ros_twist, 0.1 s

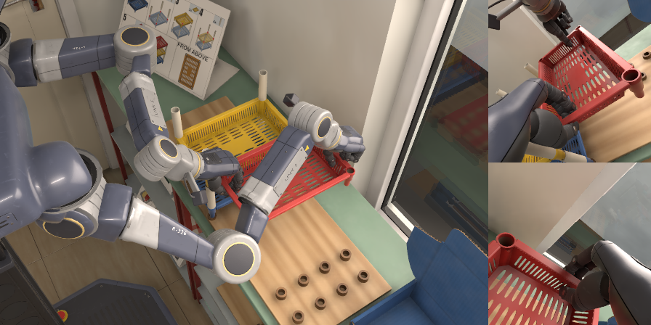R 659 -269 254, -1 0 -100, 100 -6 -1, 0, tips 15 36 124, 24 53 125, 5 49 123, -10 41 57, -21 40 52. L 402 -196 256, 15 0 -99, -99 5 -15, 1, tips 15 -40 123, 23 -56 125, 7 -56 125, -10 -41 57, -21 -40 53. Base. Camera 37 -785 1215, 36 51 -78, 82 -57 0

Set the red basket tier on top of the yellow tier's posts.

right_twist: {linear: {x: 0.002, y: 0.003, z: 0.238}, angular: {x: 0.00, y: 0.00, z: 0.00}}
right_gripper: {position: 0.000}
right_thumb: {thumb_x: 0.000, thumb_y: 0.000, thumb_z: 0.000}
right_index: {index_x: 0.000, index_y: 0.000, index_z: 0.000}
right_middle: {middle_x: 0.000, middle_y: 0.000, middle_z: 0.000}
right_ring: {ring_x: 0.000, ring_y: 0.000, ring_z: 0.000}
right_little: {little_x: 0.000, little_y: 0.000, little_z: 0.000}
left_twist: {linear: {x: -0.003, y: 0.012, z: 0.232}, angular: {x: 0.00, y: 0.00, z: 0.00}}
left_gripper: {position: 0.000}
left_thumb: {thumb_x: 0.000, thumb_y: 0.000, thumb_z: 0.000}
left_index: {index_x: 0.000, index_y: 0.000, index_z: 0.000}
left_middle: {middle_x: 0.000, middle_y: 0.000, middle_z: 0.000}
left_ring: {ring_x: -0.009, ring_y: -0.007, ring_z: -0.003}
left_little: {little_x: 0.000, little_y: 0.000, little_z: 0.000}
cmd_vel: {linear: {x: 0.000, y: 0.000}, angular: {z: 0.00}}
